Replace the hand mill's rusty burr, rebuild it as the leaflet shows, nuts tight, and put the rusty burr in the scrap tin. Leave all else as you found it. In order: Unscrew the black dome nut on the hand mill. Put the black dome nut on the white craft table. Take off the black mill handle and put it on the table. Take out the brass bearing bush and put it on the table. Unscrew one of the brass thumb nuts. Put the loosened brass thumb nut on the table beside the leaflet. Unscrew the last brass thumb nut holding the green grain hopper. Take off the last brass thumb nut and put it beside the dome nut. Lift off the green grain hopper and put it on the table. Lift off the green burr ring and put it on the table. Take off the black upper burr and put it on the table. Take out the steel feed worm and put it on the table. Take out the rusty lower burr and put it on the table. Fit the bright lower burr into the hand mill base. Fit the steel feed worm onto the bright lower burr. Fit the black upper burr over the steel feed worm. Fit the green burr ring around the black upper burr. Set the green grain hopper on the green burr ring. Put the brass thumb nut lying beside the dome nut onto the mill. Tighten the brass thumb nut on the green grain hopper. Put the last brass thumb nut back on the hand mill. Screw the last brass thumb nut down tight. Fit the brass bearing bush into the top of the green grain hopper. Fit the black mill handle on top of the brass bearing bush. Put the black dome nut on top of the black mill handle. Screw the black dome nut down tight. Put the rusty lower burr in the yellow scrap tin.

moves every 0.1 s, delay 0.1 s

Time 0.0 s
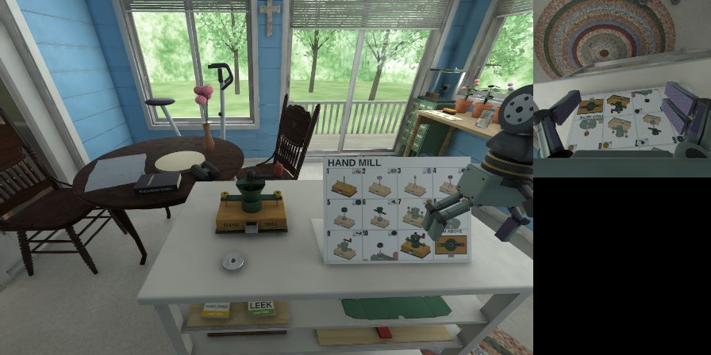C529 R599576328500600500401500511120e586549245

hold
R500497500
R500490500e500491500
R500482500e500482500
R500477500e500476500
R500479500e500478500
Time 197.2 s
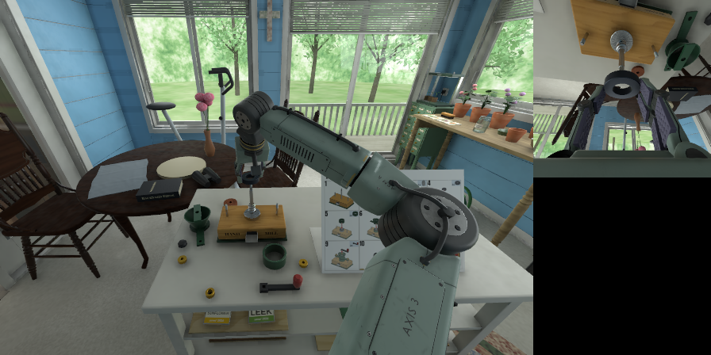C529 R487578396490587548402500479053e559554311

hold
hold
hold
R500510500
R500521499
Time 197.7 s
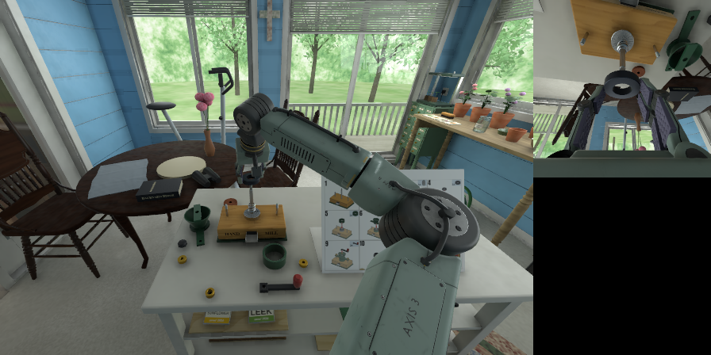C529 R487579396490587549402500479053e559554311

R500529500
R500530499500500501500
R500531499e507514499
R501531500e505511499
R500531500
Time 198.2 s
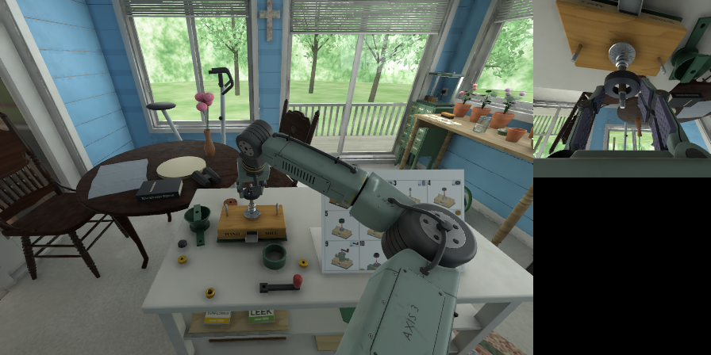C529 R487593396489587549402500479053e562562311

R500532500
R500529499
R500524499
R500518499
R500511500
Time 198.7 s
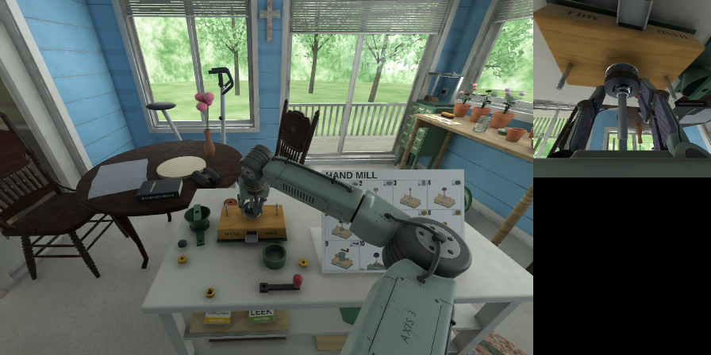C529 R487607396489587549402499479053e564569311

R501505500
hold
hold
R500501500500500500536
hold
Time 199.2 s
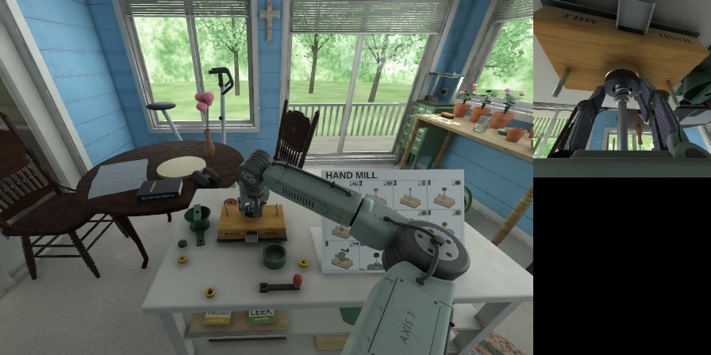C529 R487611396489587549402500479053e564571311

hold
hold
hold
hold
hold
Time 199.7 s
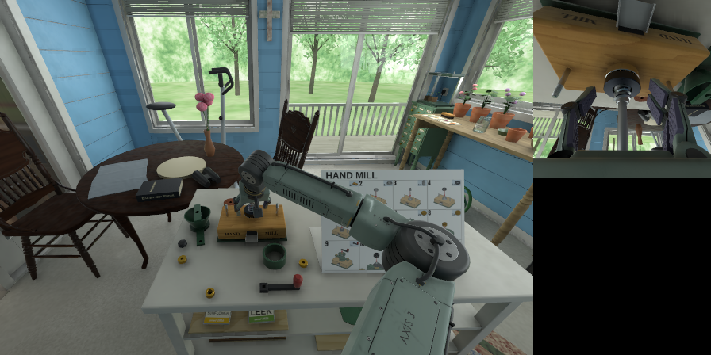C529 R487611396489587549402500479087e564571311

hold
R502497496e502494497
R506491488
R513490476
R520495463
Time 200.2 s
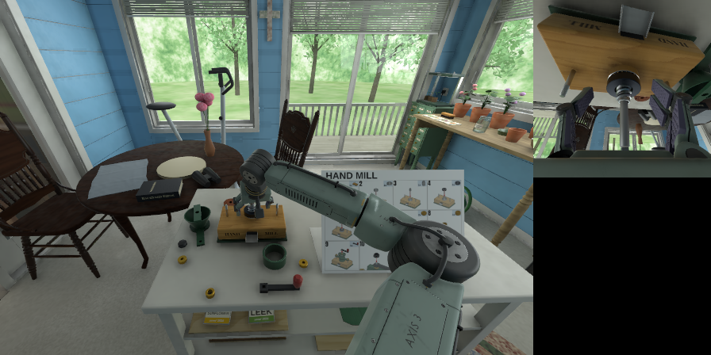C529 R489609393489587549402500479089e566570309

R525503454500499500500e530503463
R525508452e530505459
R525514452499499500500e529510457
R524518454499499500500e526515457
R520521463e521515462
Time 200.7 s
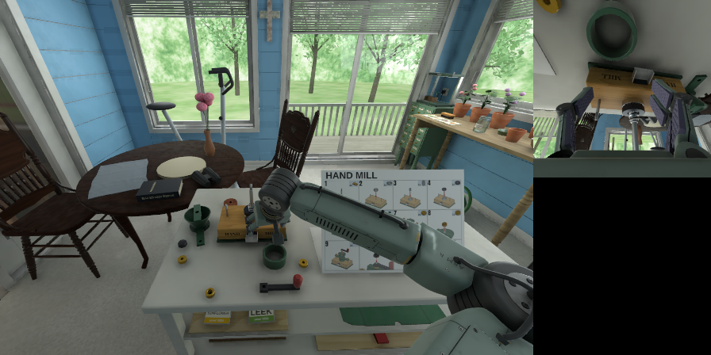C529 R501612370489586549402500478089e580572291

R513521475e513513474
R507516487499499500500e506509486
hold
hold
R500500500
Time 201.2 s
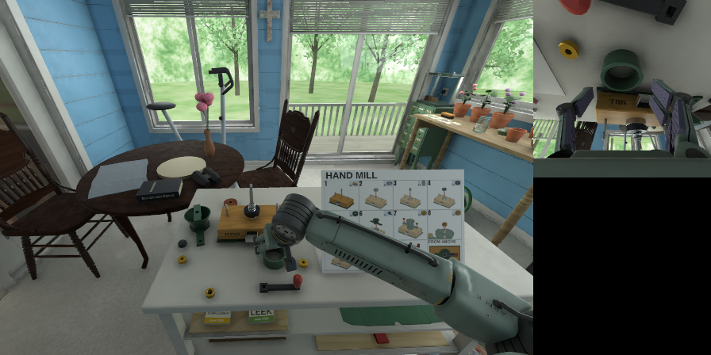C529 R506619361488586549403500477089e586578279

hold
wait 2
R500508500
R500517501500500499500
R500520501
R500516501
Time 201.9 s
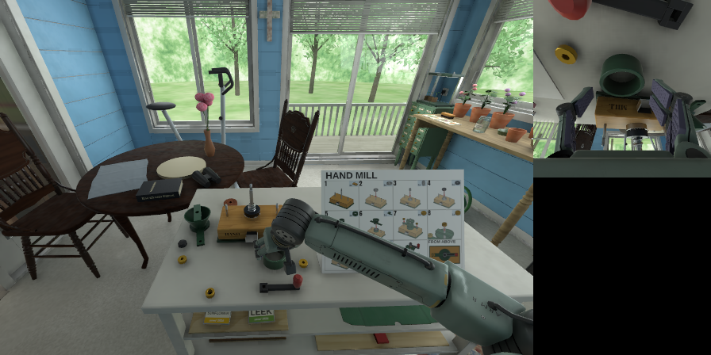C529 R506623361489587549403500477089e586579279

R501513500
R501510500
R500506500
R500502500
hold
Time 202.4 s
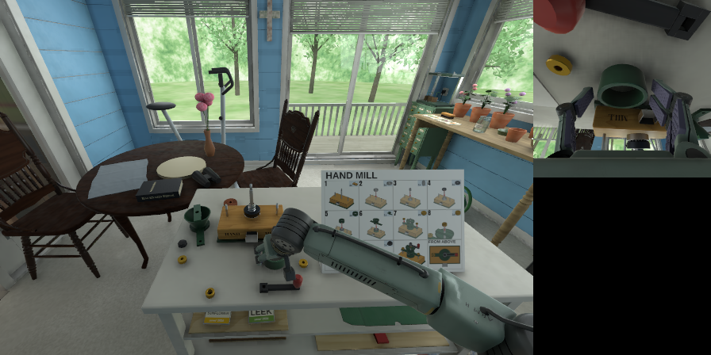C529 R506629361489587549403500477089e587583279

hold
R500500500500500500460
R500500500500500500460
R500500500500500500460
R500500500500500500460
R500500500500500500460
R500500500500500500490
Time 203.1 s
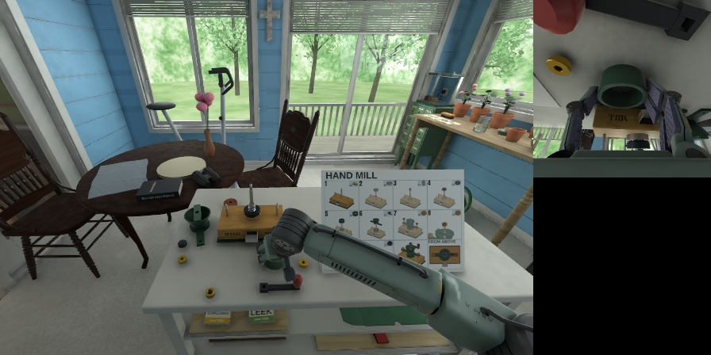C529 R506629361489587549403500477072e587583279

R500500500500500500490
R500500500500500500490
hold
hold
R500492500
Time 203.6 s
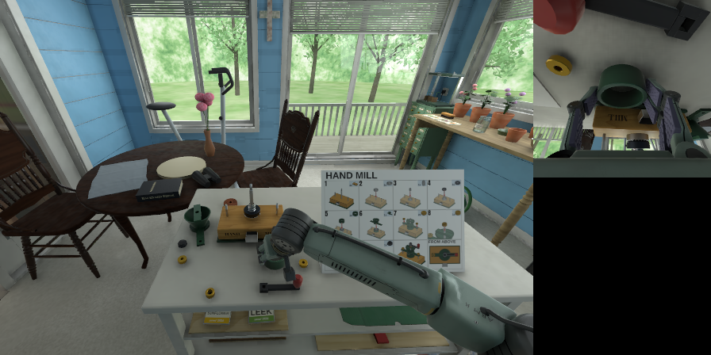C529 R506629361489587549403500477072e587583279

R499479501e499486502
R497462506e496475507
R494448513500501500500e492470515
R489441520e486467523
R485438526e481466529
